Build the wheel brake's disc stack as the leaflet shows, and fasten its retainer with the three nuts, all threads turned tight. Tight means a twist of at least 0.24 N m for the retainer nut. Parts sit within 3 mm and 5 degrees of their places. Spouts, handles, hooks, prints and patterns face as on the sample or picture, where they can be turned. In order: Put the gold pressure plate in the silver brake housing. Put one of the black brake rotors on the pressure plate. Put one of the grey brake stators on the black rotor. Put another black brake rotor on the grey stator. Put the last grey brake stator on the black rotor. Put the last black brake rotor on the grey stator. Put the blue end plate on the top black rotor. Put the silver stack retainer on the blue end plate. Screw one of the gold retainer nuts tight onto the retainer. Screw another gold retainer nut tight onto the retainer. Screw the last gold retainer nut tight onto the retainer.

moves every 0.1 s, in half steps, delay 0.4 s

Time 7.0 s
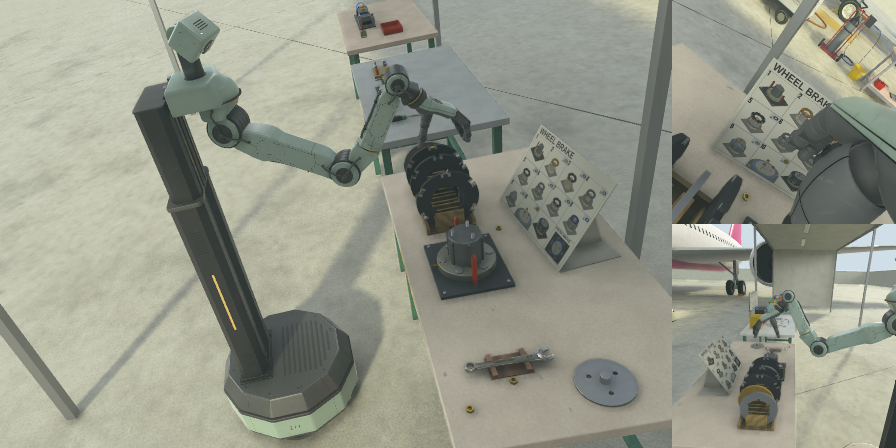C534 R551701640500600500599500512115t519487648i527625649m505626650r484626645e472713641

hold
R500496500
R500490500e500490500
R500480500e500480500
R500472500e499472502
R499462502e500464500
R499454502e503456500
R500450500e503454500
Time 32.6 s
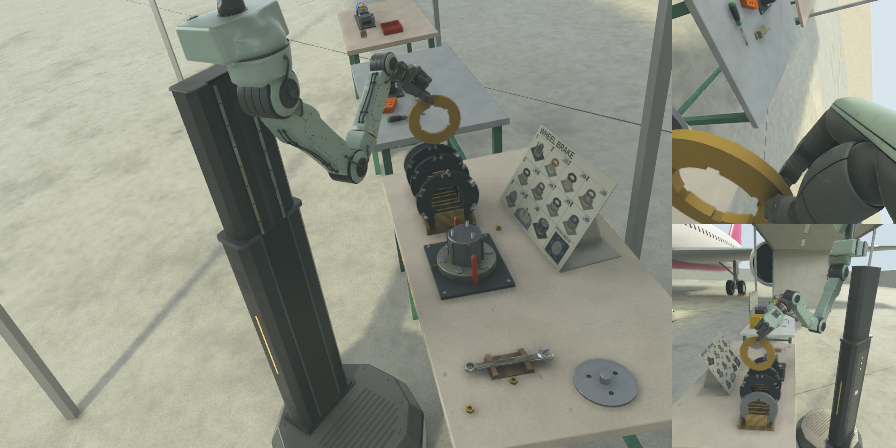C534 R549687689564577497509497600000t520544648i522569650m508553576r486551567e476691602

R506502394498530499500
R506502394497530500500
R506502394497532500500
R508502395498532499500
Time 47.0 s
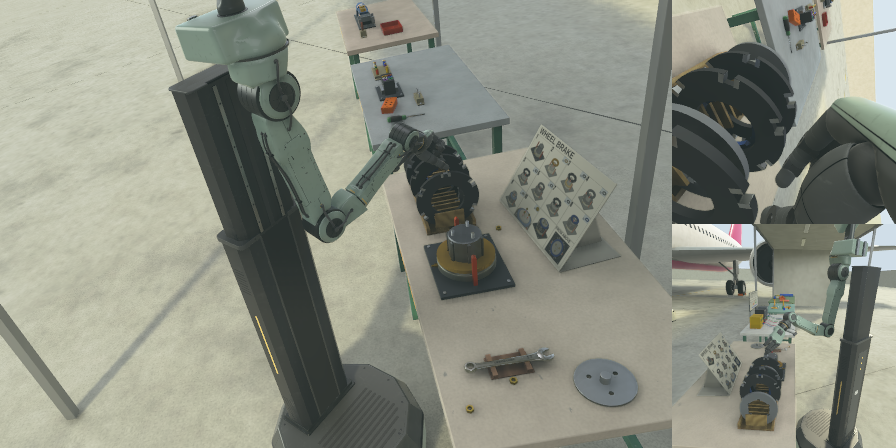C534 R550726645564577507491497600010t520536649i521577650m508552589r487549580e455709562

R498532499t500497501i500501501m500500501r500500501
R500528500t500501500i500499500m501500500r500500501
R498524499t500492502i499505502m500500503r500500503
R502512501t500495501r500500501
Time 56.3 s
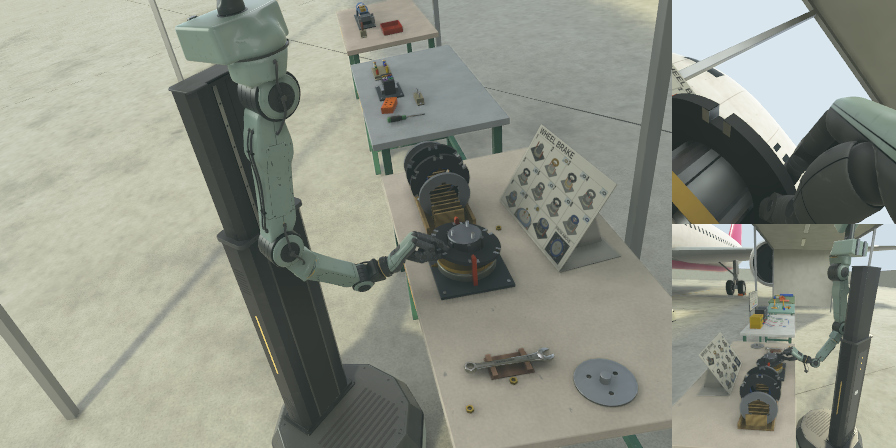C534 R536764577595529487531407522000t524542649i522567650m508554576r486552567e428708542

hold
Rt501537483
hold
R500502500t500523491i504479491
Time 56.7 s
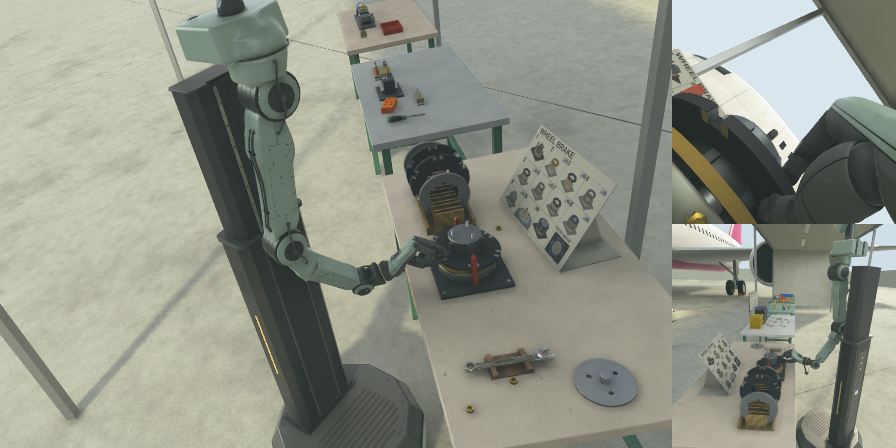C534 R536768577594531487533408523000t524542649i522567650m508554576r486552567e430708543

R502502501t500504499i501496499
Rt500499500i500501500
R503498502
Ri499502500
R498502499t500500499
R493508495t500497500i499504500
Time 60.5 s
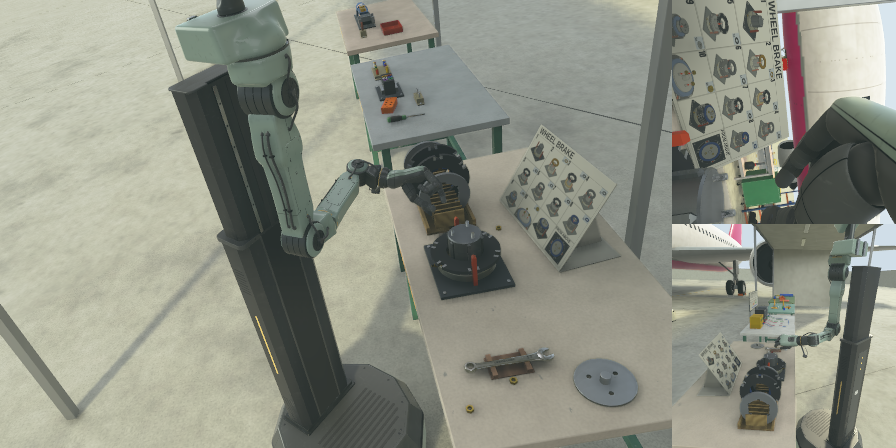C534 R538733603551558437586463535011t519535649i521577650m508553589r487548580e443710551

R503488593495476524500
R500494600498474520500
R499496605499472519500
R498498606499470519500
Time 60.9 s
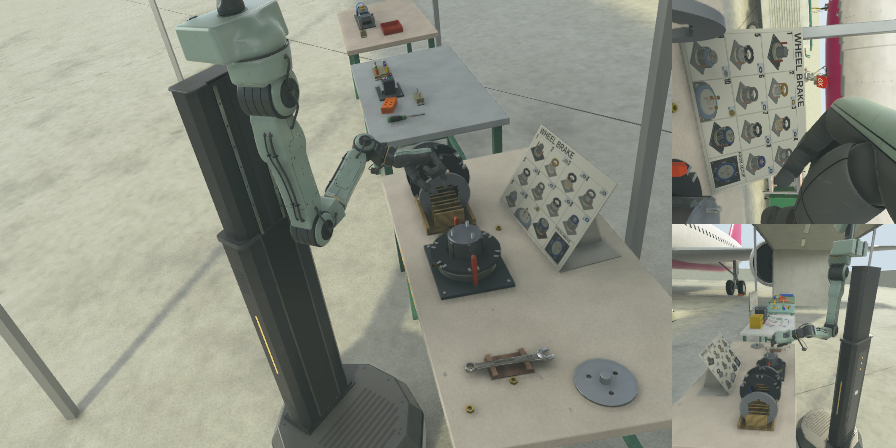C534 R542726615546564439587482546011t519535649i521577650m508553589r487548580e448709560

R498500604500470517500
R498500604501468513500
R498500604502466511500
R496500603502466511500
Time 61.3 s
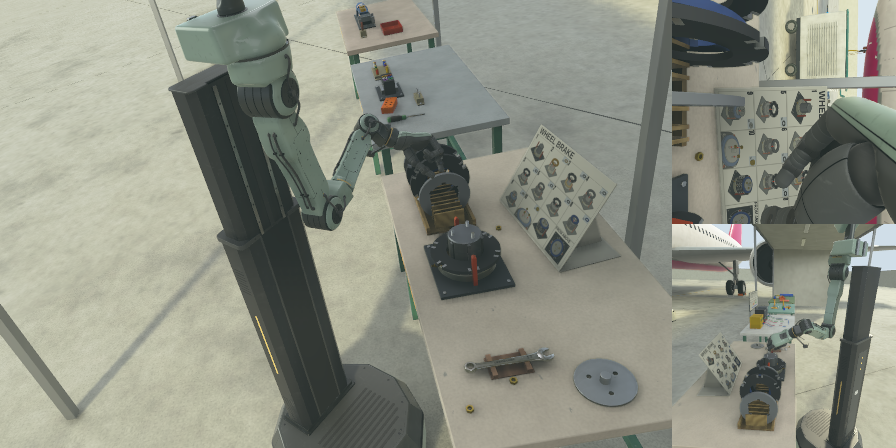C534 R543724640547570446576499565011t519535649i521577650m508553589r487548580e457706578

R496500603503464510500
R497500601505462506500
R498500599507462505500
R497500598508464503500
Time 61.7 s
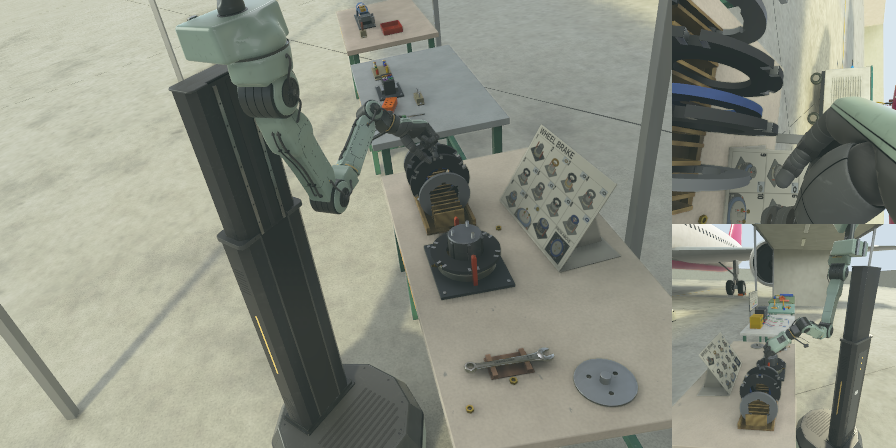C534 R542724664551575458558507581011t519535649i521577650m508553589r487548580e462701590

R497500598509464501500
R499500595508462499500
R499502592510462497500
R498502587512464496500
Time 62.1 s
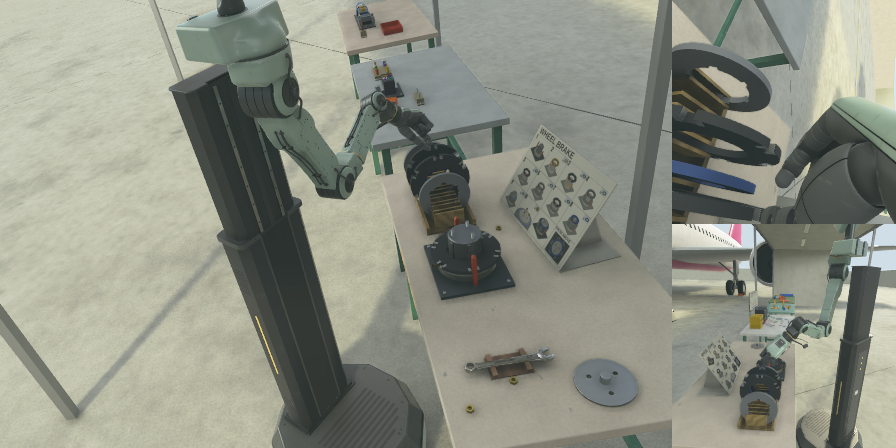C534 R542724687557578474533507594011t519535649i521577650m508553589r487548580e467696599

R497502577510470497500
R500502556507478497500
R500502534507486497500
R501502513506492499500
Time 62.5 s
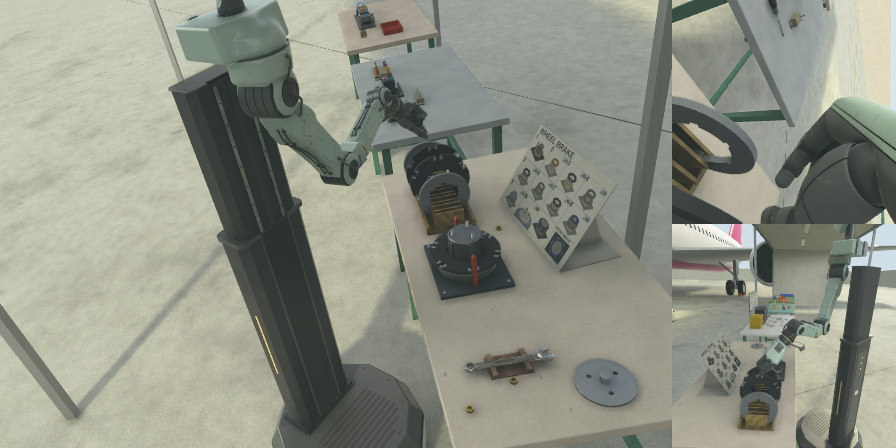C534 R542724709563578495506502600011t519535649i521577650m508553589r487548580e471690607

hold
hold
hold
R500510500i500499500
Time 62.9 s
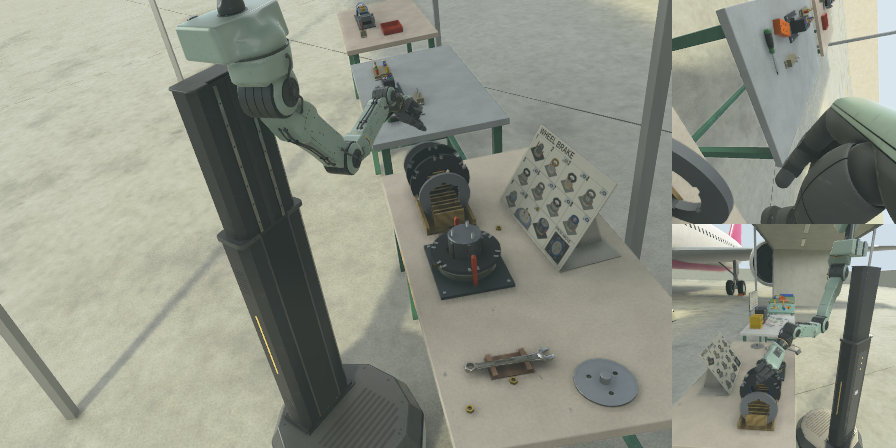C534 R542724721564576507491498600011t519535649i521577650m508553589r487548580e473687610

R500520500t500501500i500498500
R500532500t501506499i501494499m500500499r500500499
R500542500t500501500i500499500m499500500r500500501
R500546500r500500501
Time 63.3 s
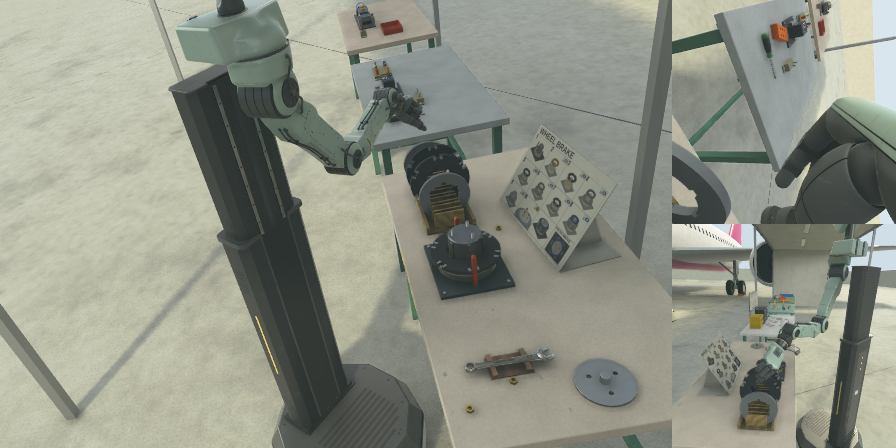C534 R542724721564576509490497599011t519535649i521577650m508553589r487548580e473687610

R498546499r500500501
R498540499t500499500
R500534500
R500530500
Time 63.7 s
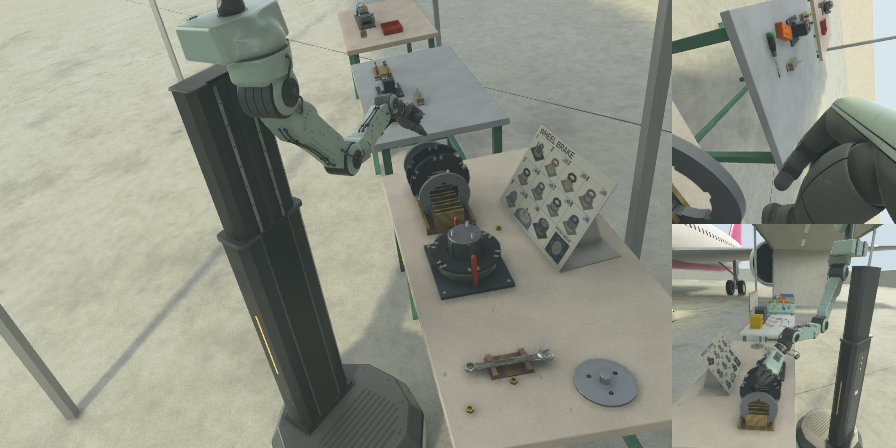C534 R542732721564576508490497599006t520538648i521573650m508553589r487548580e473687610

R500526500
R500518500
R500510500
R500506497
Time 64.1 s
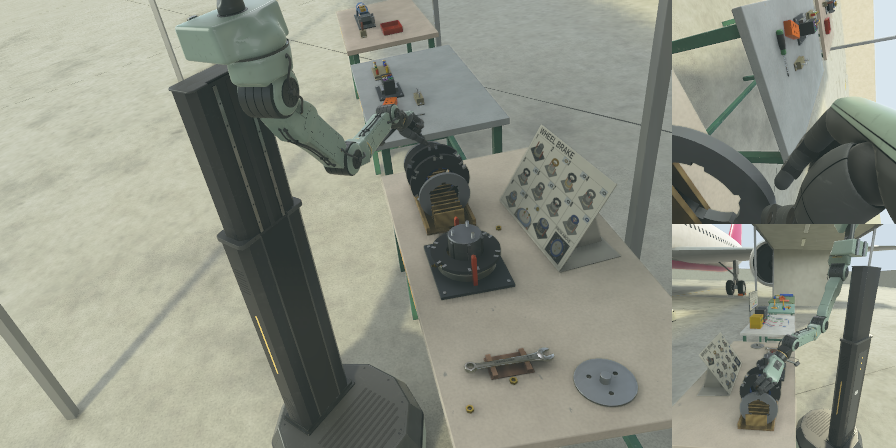C534 R542741721564576508490497599008t520537648i521575650m507553589r487548580e473687610

hold
hold
hold
Rt500503500i500497500
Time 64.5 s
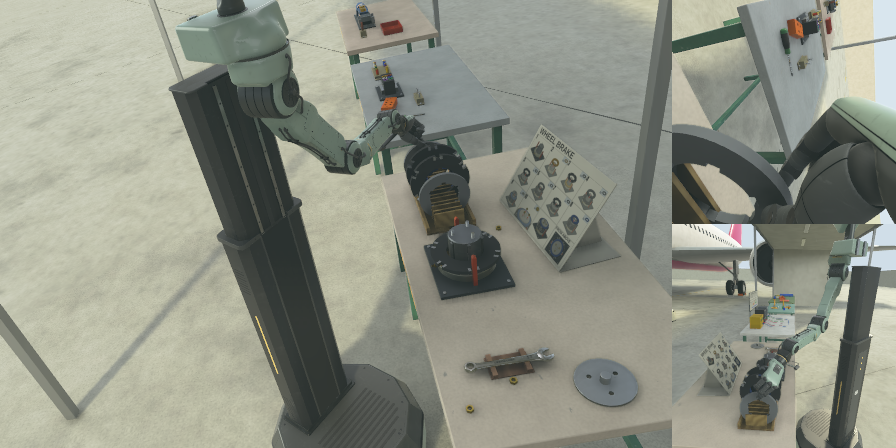C534 R542745721564576509490497599008t520537648i521575650m507553589r487548580e473687610

Rt500504500i501495500
Rt500504500
Rt500504500i501495500
Rt500504500i500495500
Rt500499500i500499500
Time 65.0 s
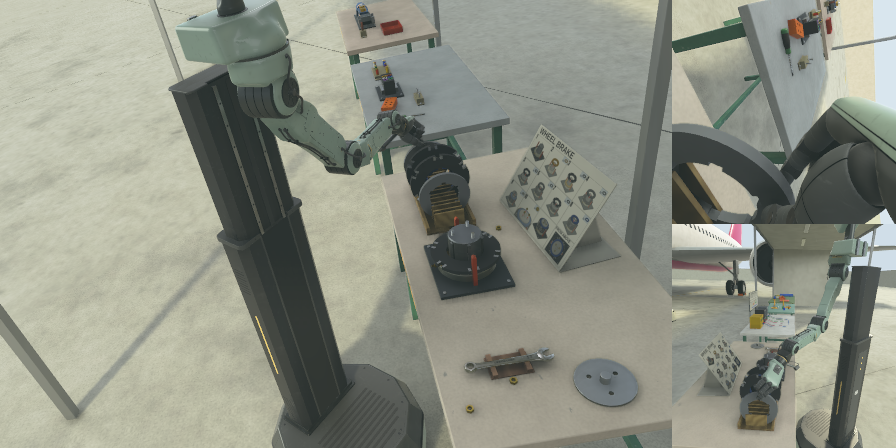C534 R542745721564576509490497599006t520538648i521573650m507553589r487548580e473687610

Rt501510497i502488496m501499499r500500498
R500500500t502523492i504477490m501500496r500500496
Rt504532487i506470485
Rt503531487m500500496r500500496
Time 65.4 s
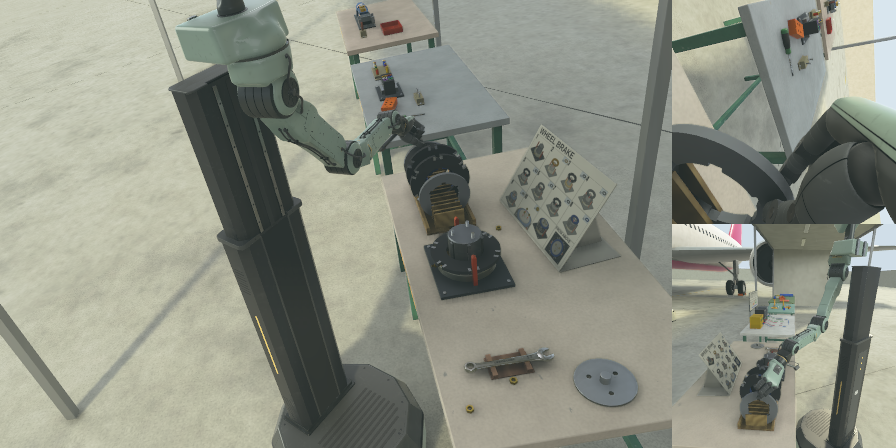C534 R542745721564576509490497599001t520541649i522569651m507553589r487548580e473687610

R500496500t504532486i506470485m500500496r500500497
R500492500m500500496r500500497
R500484500t503531487m500500496r500500497
R500472500500500500500
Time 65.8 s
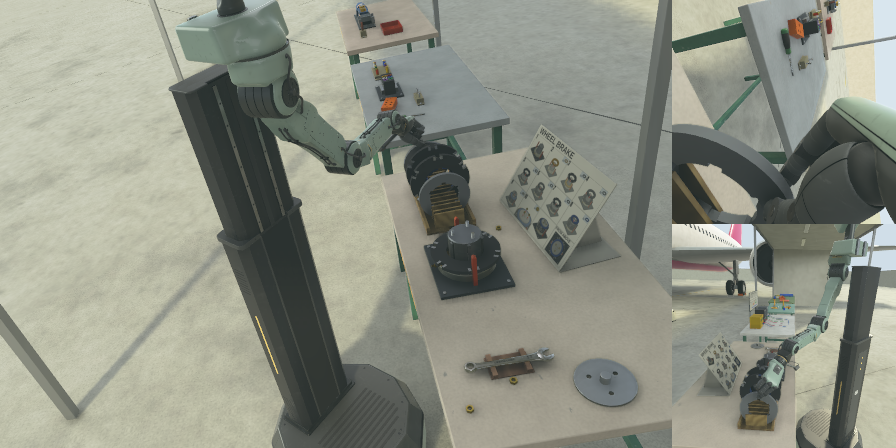C534 R542745721564576509490497599000t520542648i522567650m508553586r487548577e473687610

R498454499m500500496r500501497
R498434499
R497416500m500500497r500501497
R497404500m500501498r500501497
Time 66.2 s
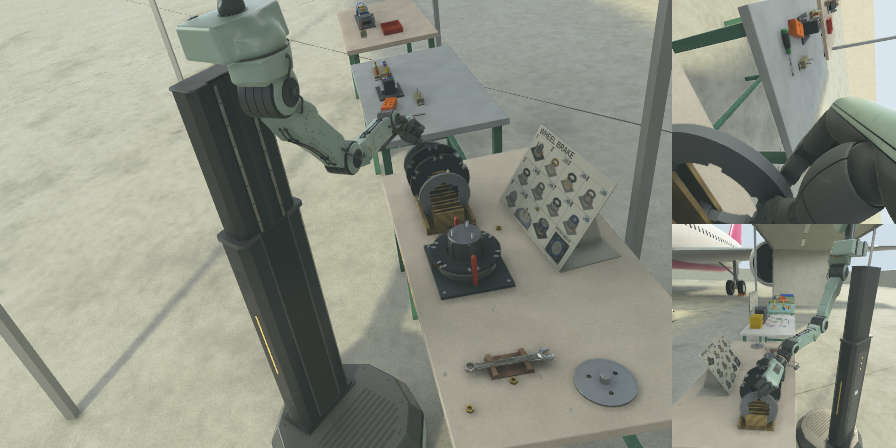C534 R542743721564577508490497599000t520543648i522567650m508553581r487548573e473687610

R498396499
R500390500
R500388500m500500499r500502499
R498390499
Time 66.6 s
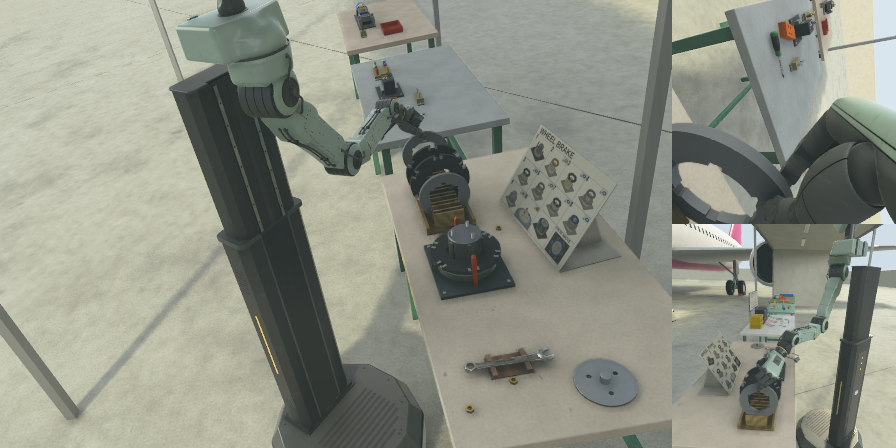C534 R542729721564577509490497599000t520543648i522567650m508553577r487550570e473687610

R500398490498504499500
R502412477498506499500
R504434456500510500500
R506458433500518500500
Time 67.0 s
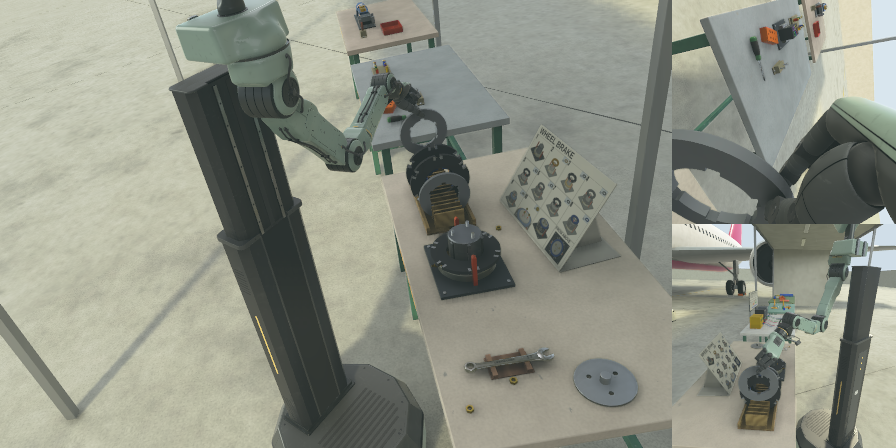C534 R542706721564577509490497599000t519543648i522567650m508554576r486551567e475684613

R508480413499522502500
R509492401499524502500
R511498395498526499500
R511502395498528499500
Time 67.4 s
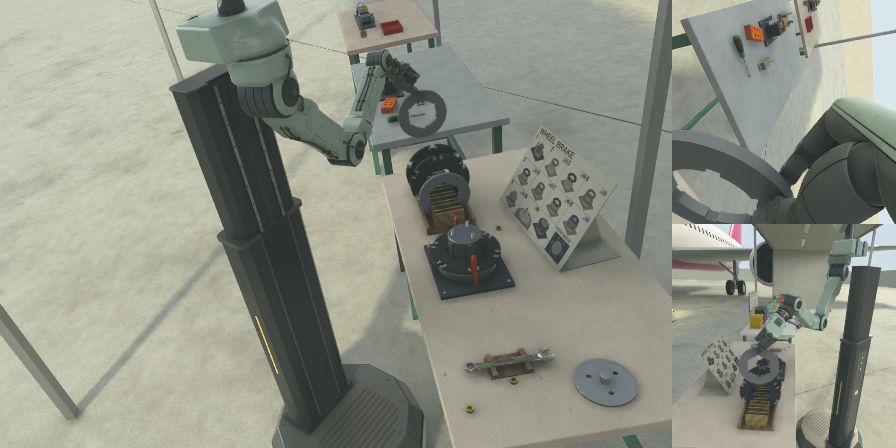C534 R543689714564576505496497600000t519543648i522567650m508554576r486552567e475684613

R511502395498528499500
R511502395497528500500
R512502393497528500500
R512502393498528499500
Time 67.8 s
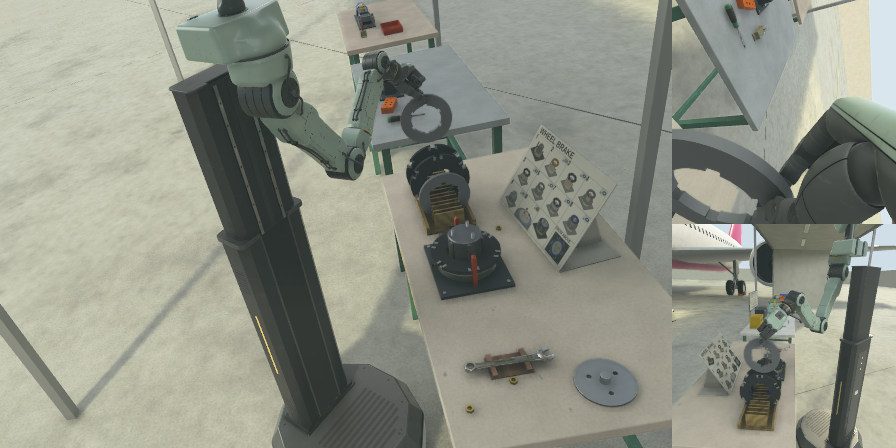C534 R545688692564577494514497599000t519543648i522567650m508554576r486552567e473692603

R512502393498528499500t505531487
R511502395497528500500
R511502395497528500500
R512502393497528500500
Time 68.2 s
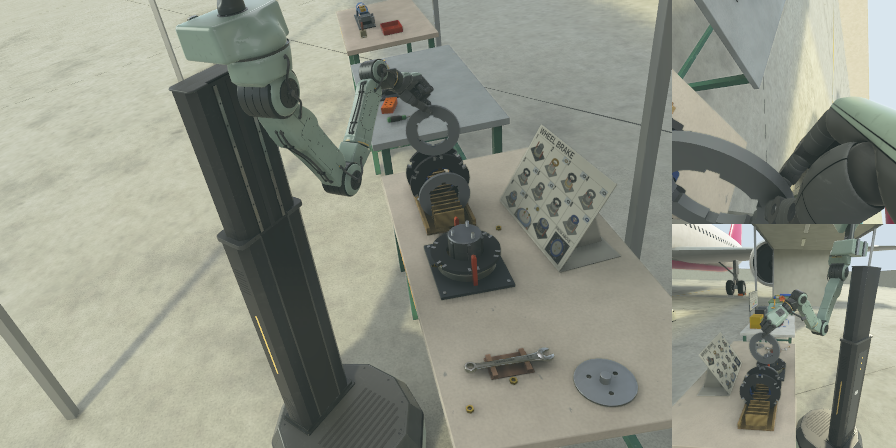C534 R547688669561577481533497594000t519543648i522567650m508554576r486552567e470698592

R512502393498528499500
R512502396500526497500
R510508402502526497500
R509516408506524492500
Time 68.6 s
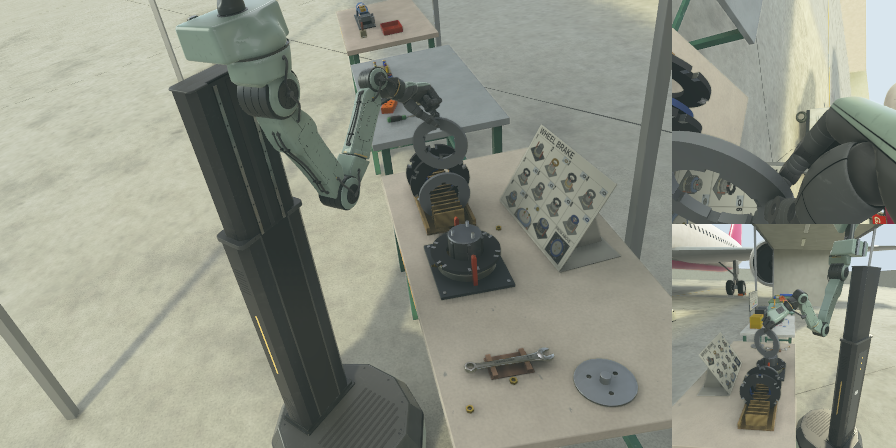C534 R549689645556577469551497586000t519543648i522567650m508554576r486552567e467702583

R509524418510520485500
R505532430517516480500
R503536436520514475500
R504540439520514472500
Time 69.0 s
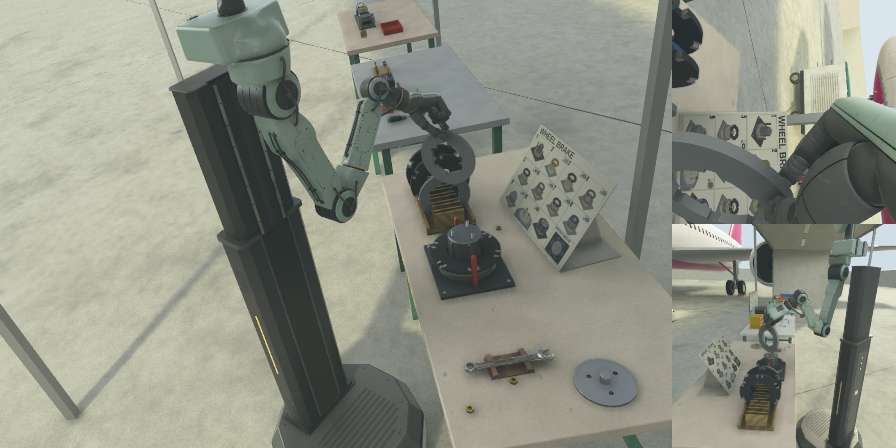C534 R551691623551577461567494574000t519543648i522567650m508554576r486552567e462706572

R504540439521512471500
R503542441522512472500t507531487i506470486
R502540445521512473500
R502536452519510477500
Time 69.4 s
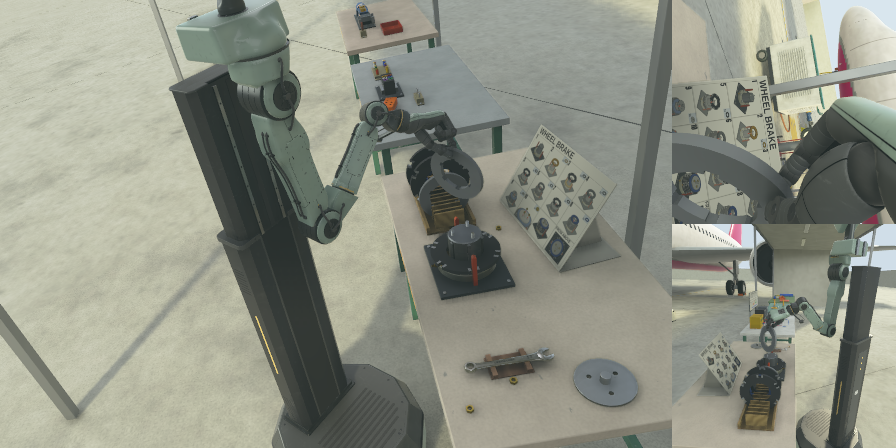C534 R553698607558573464573474564000t519543648i522567650m508554576r486552567e446710554

R502528462514508480500
R502518477509504487500
R501508488505502493500
R499502494501502496500
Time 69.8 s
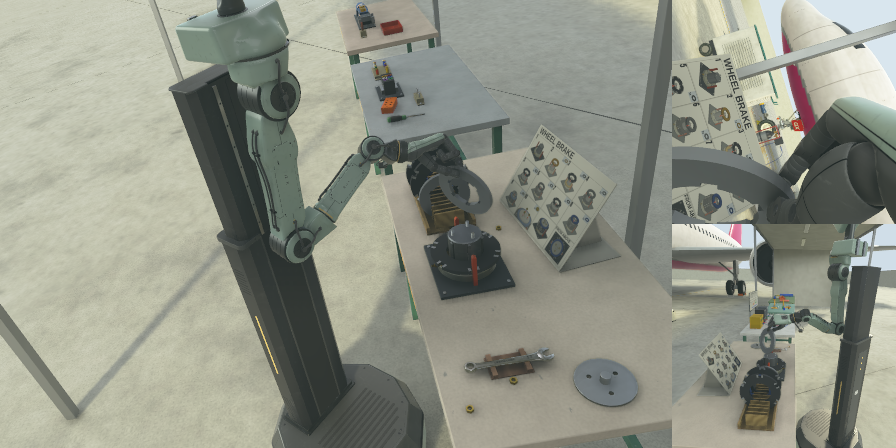C534 R555707595569566470570450551000t517543648i522567650m508554576r486552567e429708541

Rt510531487
R499496502
hold
hold
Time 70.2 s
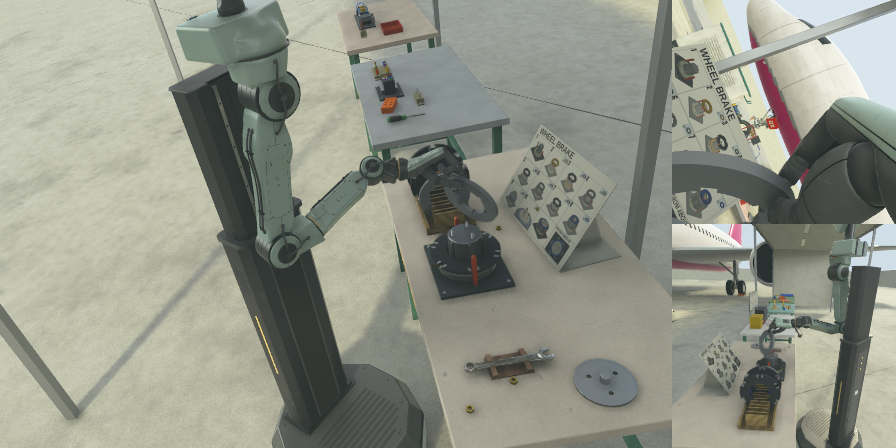C534 R555711590573562472568442545000t516543648i522567650m508554576r486552567e425707539

R503506502503500500500
R508518506t511531487i506471486
R513534509502500501500
R516546512503500502500
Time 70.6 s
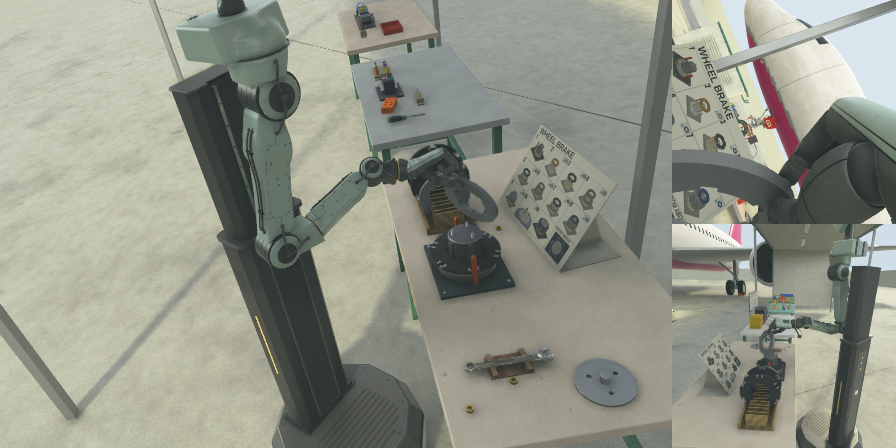C534 R555711590573562471567441545000t516543648i522567650m508554576r486552567e425707539

R511548508504500501500
R502544501505500496500
R487538491506500492500
R474532482508500489500t512531486
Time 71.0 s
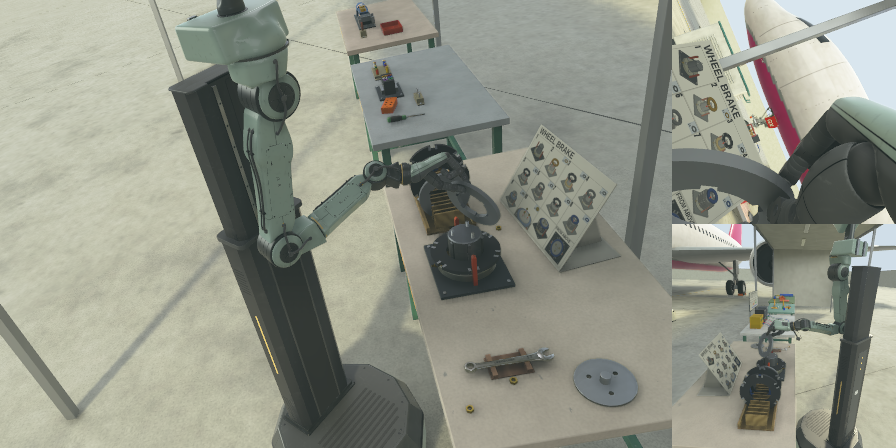C534 R558718592572563472568442544000t517543648i522567650m508554576r486552567e427708541

R467526477508500486500
R466524476509500484500
R469522478512500484500
R472520480512500484500
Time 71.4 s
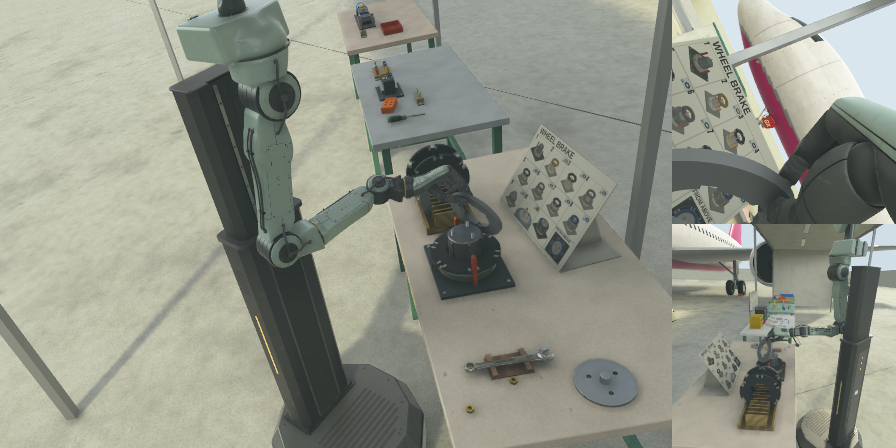C534 R557727591575561475565436541000t517543648i522567650m508554576r486552567e424707539

R475518483510500483500
R474520484511500481500
R474520484514500480500
R476522485514500480500
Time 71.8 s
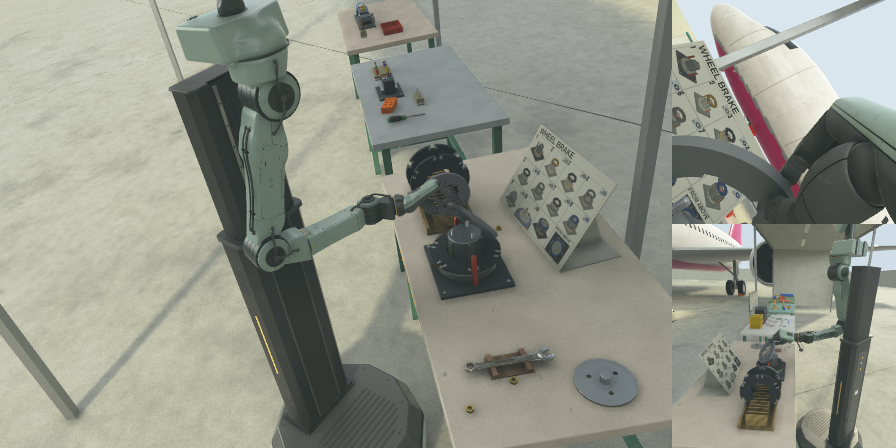C534 R550733586582554479557426536000t519543648i522567650m508554576r486552567e417704534

R479522485511500481500
R479522488509500484500
R481522489510500485500
R484522488509502487500
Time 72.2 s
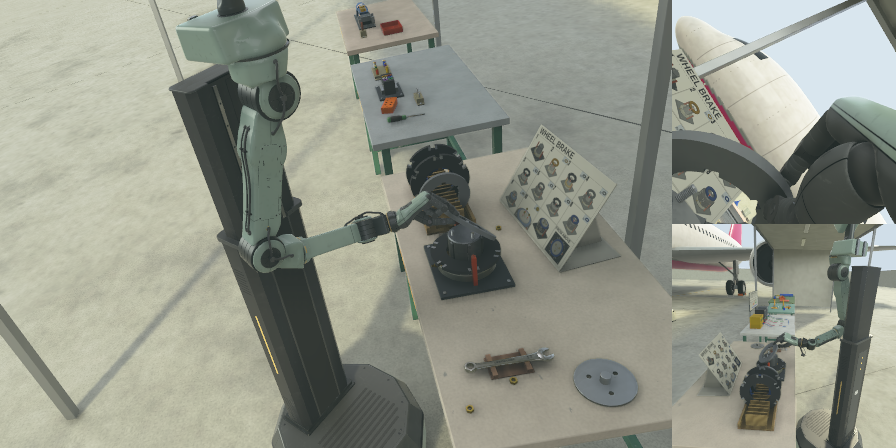C534 R545738583589543484546416529000t521543648i522567650m508554576r486552567e416704533

R485520490508502489500t507531487
R485520490508500489500
R485520490507500490500
R487520491505500493500
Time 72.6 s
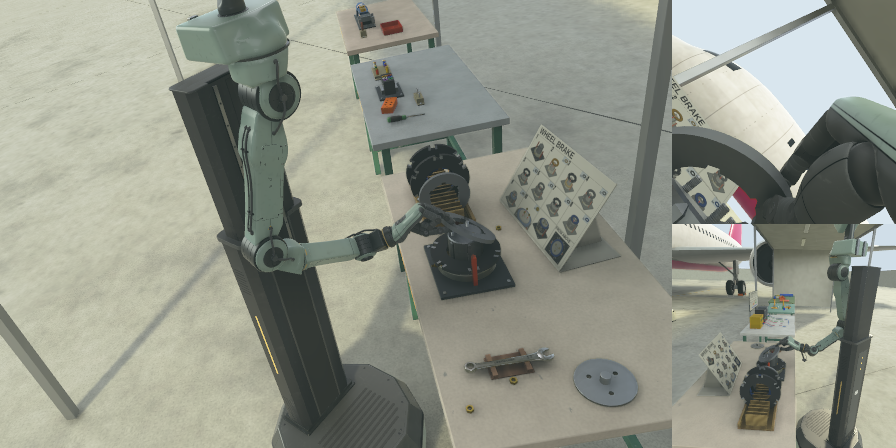C534 R542743581593534487536410523000t522543648i522567650m508554576r486552567e418705534

R487518494503500495500
R489518492502500494500t505532487
R490516493
R492516494
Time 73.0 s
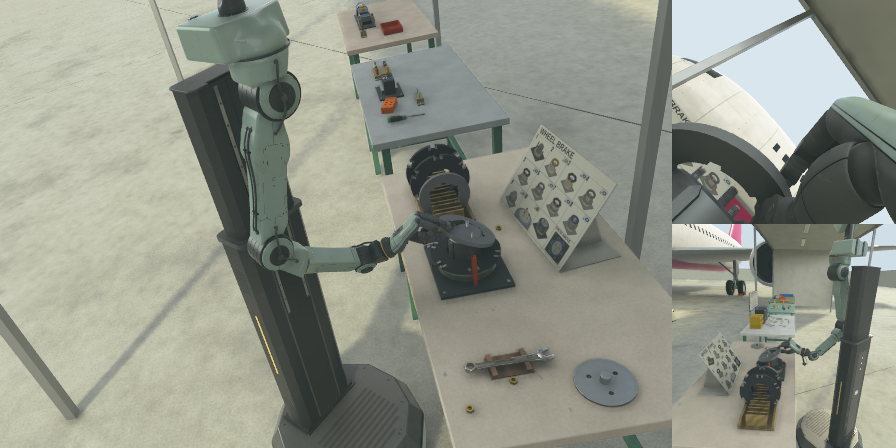C534 R540747579596527489529406519000t522543648i522567650m508554576r486552567e421706537

R492516497
R492518497
R494518498498502503500t503532486
R496518499497502505500
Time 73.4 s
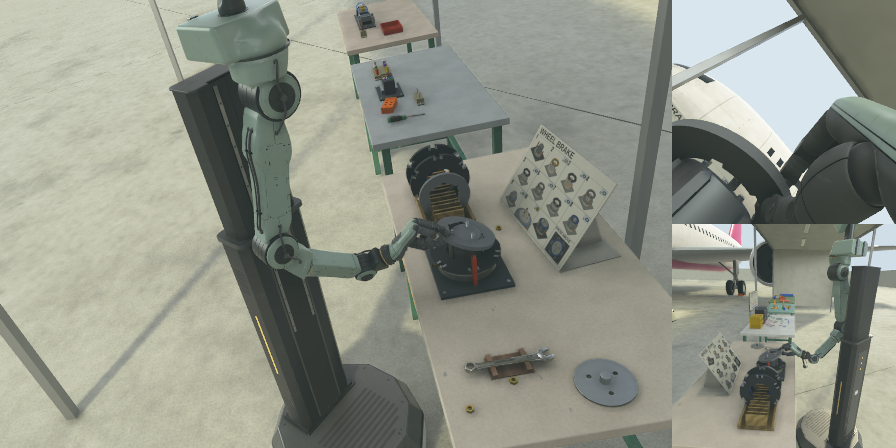C534 R539751579596524489526405518000t523542649i522567650m508554576r486552567e424707539

R496520499
R496524499497500505500
R498528499495500507500
R500528497497500508500
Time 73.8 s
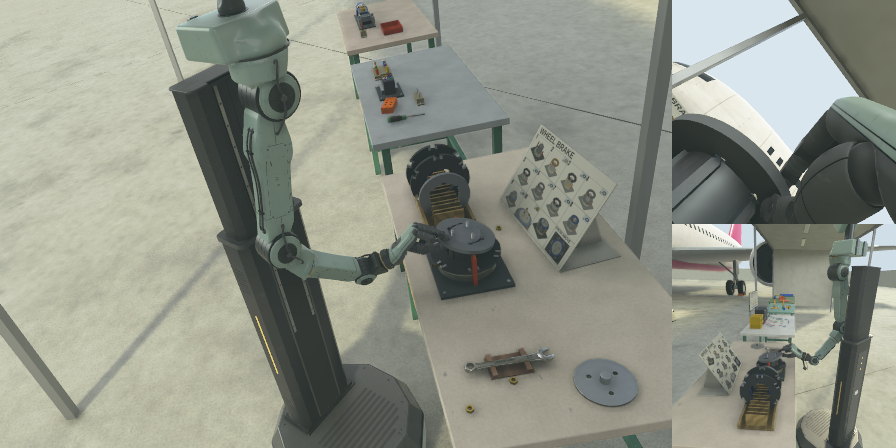C534 R538755578596525488527406519000t523542649i522567650m508554576r486552567e425707540

R498530499497500508500
R498524499495500507500t501532486
R498516499
R498508499499500504500
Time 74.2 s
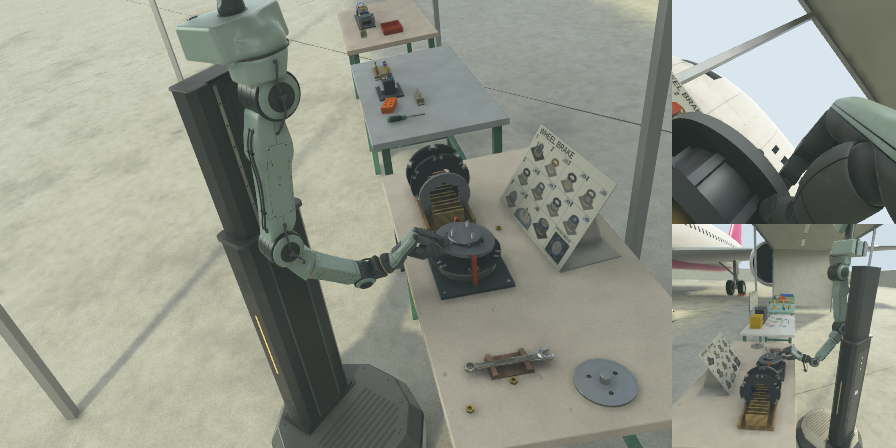C534 R537761578595528488530407521000t524542649i522567650m508554576r486552567e427708541

Rt499533486
hold
hold
R498502499t499521493i503483493
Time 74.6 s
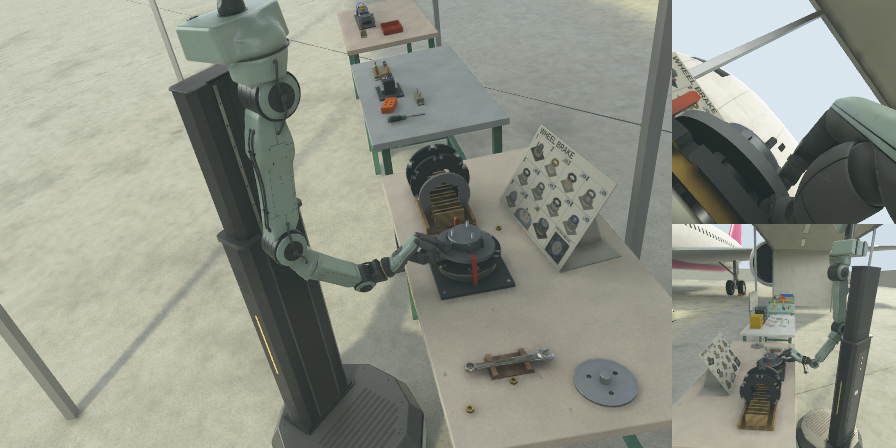C534 R537765578595530488532408523000t524541649i522566649m508554576r486552567e429708542

Rt500504499i501497499
R495500497t500499500i500501500
R492498494
R487500491499500502500i500501500
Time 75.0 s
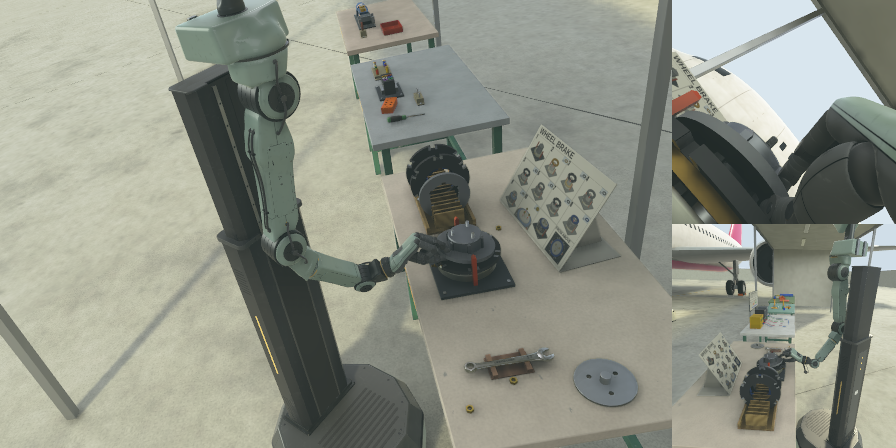C534 R537765578595530488532408523000t524540649i522566649m508554576r486552567e429708542

R484500488499502502500t500499500
R479496488499504502500t499496499i499503499
R481490489497506500500t497494499i499508500m500500502r500498505
R485482497494510501500t496496499m500499509r500498506
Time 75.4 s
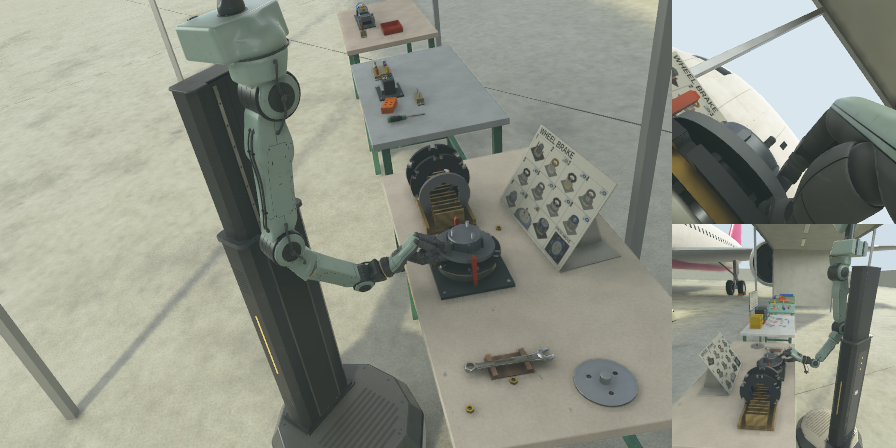C534 R536764577594531488533408523003t525539649i522568650m508554576r486552567e427708541

R491476506492516504500t496499500m500499506r500499506
R496474512491522506500m500499509r500499507
R500470517487528508500t499502500m499500506r500499506
R502466521486530512500m499500506r500498505
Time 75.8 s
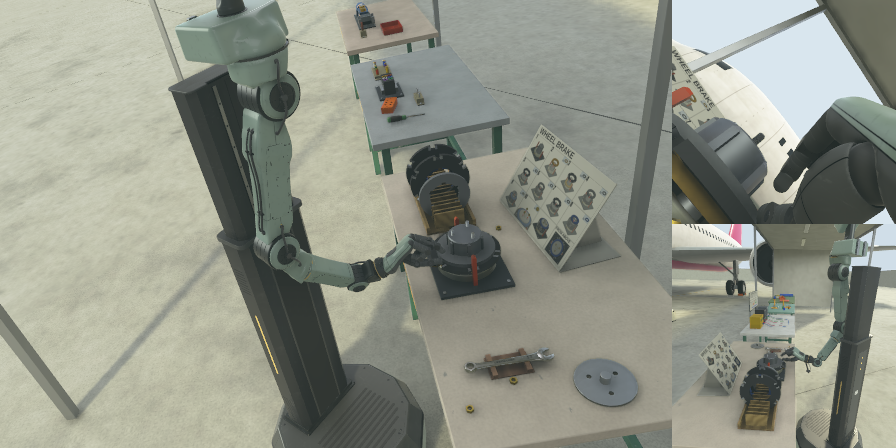C534 R532762575593532482535409523011t522534649i521575650m508553578r487550571e425706536

R503464524486530517500
R504464525486530520500m500500502
R509460533487526522500r500500501
R513458541486522527500
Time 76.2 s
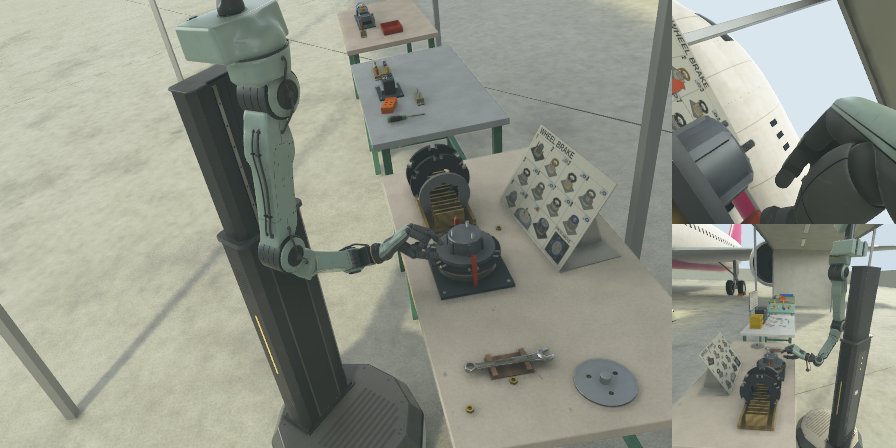C534 R531756577585536462546414523010t520535649i521577650m508552588r487549578e430707532

R519458550486518530500
R524458556488516531500
R526456557491512533500
R527454556492506536500
